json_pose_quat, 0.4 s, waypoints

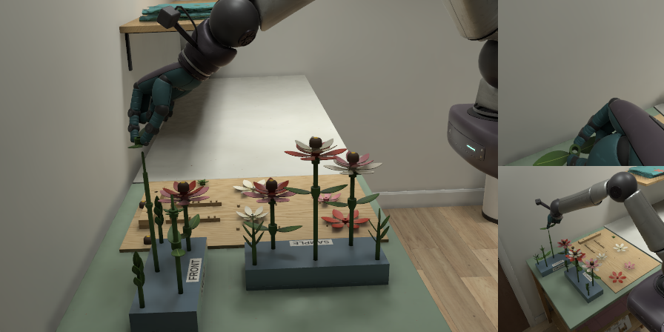R 749 202 284, 33 36 -87, 74 -68 1, 5, tips 16 31 124, 16 58 126, 7 44 65, -10 41 58, -22 41 52. Base. Camera 572 1075 532, 0 -94 -33, -100 1 -4
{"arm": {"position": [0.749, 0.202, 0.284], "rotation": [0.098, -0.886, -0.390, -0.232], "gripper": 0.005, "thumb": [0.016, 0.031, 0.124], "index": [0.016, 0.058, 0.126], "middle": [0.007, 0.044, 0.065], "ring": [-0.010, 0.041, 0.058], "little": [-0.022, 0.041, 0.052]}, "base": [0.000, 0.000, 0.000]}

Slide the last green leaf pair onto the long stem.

{"arm": {"position": [0.745, 0.208, 0.276], "rotation": [0.098, -0.881, -0.404, -0.226], "gripper": 0.000, "thumb": [0.015, 0.039, 0.123], "index": [0.017, 0.050, 0.123], "middle": [0.006, 0.044, 0.065], "little": [-0.021, 0.041, 0.052]}}
